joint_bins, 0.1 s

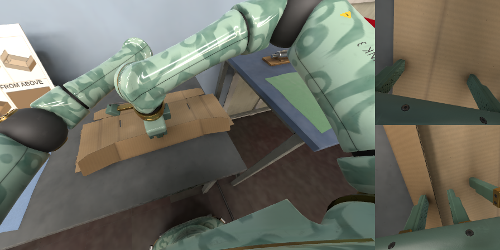R joints 126 11 -106 111 114 -87 32, 484 4 51, 20 1 -98, 98 5 20, 34. L joints 97 2 -73 60 112 -121 8, 630 2 15, 0 0 -100, -100 -2 0, 109. Torso joints 139. Base. Head -17 54. Camera 233 -21 398, 56 -17 -81, -29 -96 0

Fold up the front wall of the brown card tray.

131 128 129 131 130 128 131 79 128 128 128 128 128 128 128 255 128 128 128 128 128 128
